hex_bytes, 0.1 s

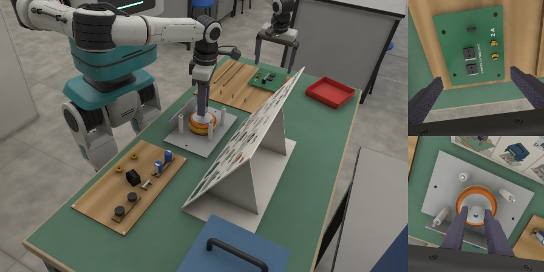R 28 603 839, 1 100 0, -22 0 -97, 31. L 316 628 1194, 7 99 15, -89 -1 46, 128. Base. Camera 686, 3 65 76, 100 -5 0

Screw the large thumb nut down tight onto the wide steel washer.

800800800800800800FFA80080380F800800800000800800800
